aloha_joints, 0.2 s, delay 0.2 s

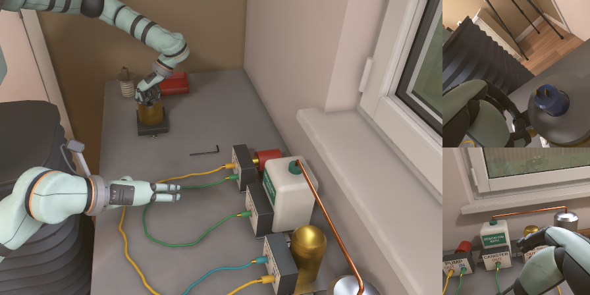R joints -13 39 1 138 50 -59 88, 383 -240 245, 36 70 -62, 89 -45 2, 81, tips 13 -10 103, 18 89 104, 3 90 105. L joints 54 53 -69 80 141 -114 -92, 389 268 110, 0 0 -100, 96 29 0, 0, tips 15 -30 90, 16 -47 91, 6 -37 53. Torso joints 309. Base. Camera 404 -759 751, 16 76 -63, 98 -21 1
[0.949, 0.925, -1.196, 1.401, 2.456, -1.989, -1.600, 0.00, 0.015, -0.030, 0.090, 0.016, -0.047, 0.091, 0.006, -0.037, 0.053, -0.234, 0.676, 0.018, 2.407, 0.871, -1.034, 1.528, 1.00, 0.013, -0.010, 0.103, 0.018, 0.089, 0.104, 0.003, 0.090, 0.105, 0.309, 0.000, 0.000, 0.000]

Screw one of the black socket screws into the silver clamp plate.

[0.974, 0.896, -1.219, 1.391, 2.457, -2.047, -1.628, 0.03, 0.014, -0.027, 0.090, 0.016, -0.048, 0.091, 0.006, -0.037, 0.054, -0.236, 0.677, 0.019, 2.407, 0.873, -1.031, 1.526, 1.00, 0.013, -0.010, 0.103, 0.018, 0.089, 0.104, 0.003, 0.090, 0.105, 0.309, 0.000, 0.000, 0.000]
